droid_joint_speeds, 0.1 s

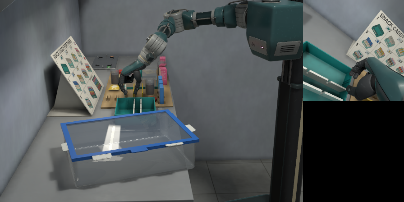R joints 80 43 -93 103 42 -78 87, 601 -143 99, 3 -1 -100, 94 -33 3, 25, tips 15 27 125, 24 67 125, 6 67 126, -10 40 66, -21 39 60. Torso joints 685. Base. Camera 976 1500 644, -26 -91 -33, -96 28 -2

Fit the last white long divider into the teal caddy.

[0.10, 0.59, -0.12, 0.04, 0.19, 0.47, -0.42, 0.74, 0.000, 0.000, 0.000, 0.000, 0.000, 0.000, 0.000, 0.000, 0.000, 0.000, 0.000, 0.000, 0.000, 0.000, 0.000, 0.000, 0.000, 0.000, 0.00]
